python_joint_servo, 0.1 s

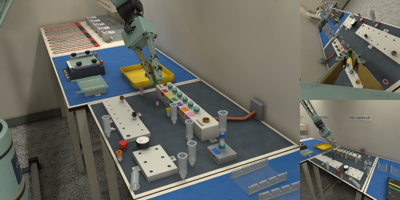R joints -13 32 113 -56 63 18, 710 -102 129, 2 -75 -66, -55 55 -63, 15. Torso joints 21. Base. Camera 307 -1204 600, 29 85 -44, 93 -35 -7
arm.servo_j([-0.219, 0.566, 1.968, -0.972, 1.093, 0.317])
arm.gripper.move(0.015)
torso.move(0.021)
base.move(0.000, 0.000, 0.000)

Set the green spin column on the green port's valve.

arm.servo_j([-0.250, 0.649, 1.936, -1.082, 1.231, 0.119])
arm.gripper.move(0.012)
